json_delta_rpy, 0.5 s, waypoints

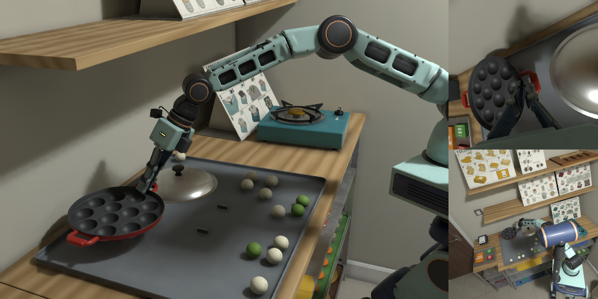R 473 662 83, 21 47 -86, 47 -82 -33, 4. Base. Camera -445 1084 595, 74 -55 -39, -60 -80 -2

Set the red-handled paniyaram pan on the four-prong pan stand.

{"arm": {"position": {"x": 46.7, "y": -173.5, "z": 44.5}, "rotation": {"roll": 1.0, "pitch": 0.7, "yaw": 0.3}, "grip": 0.00}}
